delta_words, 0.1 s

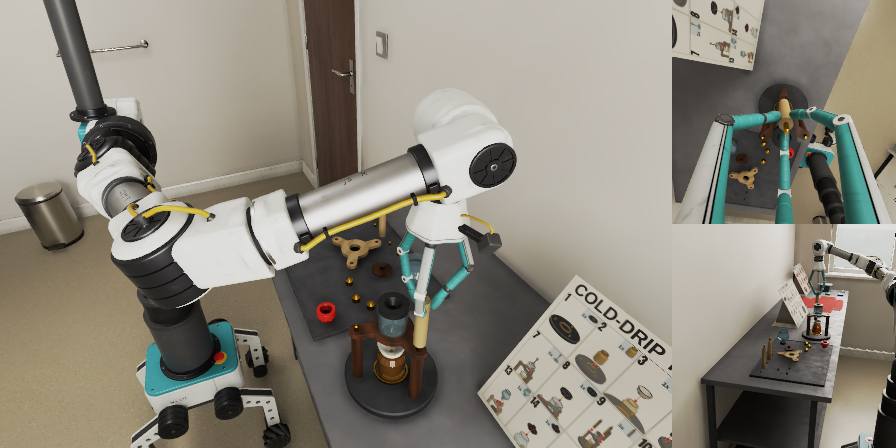R 118 469 444, -3 100 0, -100 -3 -9, 16, tips 0 -11 198, 13 8 199, -14 9 199. Base. Camera 1497, -3 57 82, 100 5 0

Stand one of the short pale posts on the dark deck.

R down 9 near 1 tipaway 0 close 15t500512496i476491491m524490490 B500500500
